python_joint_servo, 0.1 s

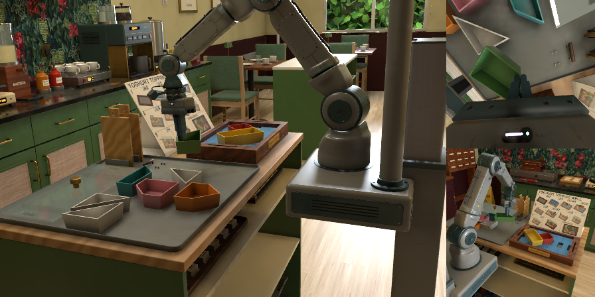R joints 6 31 13 99 -5 56 -62, 556 42 122, -9 3 -99, 94 -32 -10, 3. Torso joints 536. Base. Camera -136 1302 493, 38 -88 -28, -92 -39 -4
arm.servo_j([0.109, 0.536, 0.234, 1.731, -0.090, 0.981, -1.086])
arm.gripper.move(0.003)
torso.move(0.536)
base.move(0.000, 0.000, 0.000)

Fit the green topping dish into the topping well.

arm.servo_j([0.209, 0.549, 0.232, 1.698, -0.107, 1.007, -1.241])
arm.gripper.move(0.000)
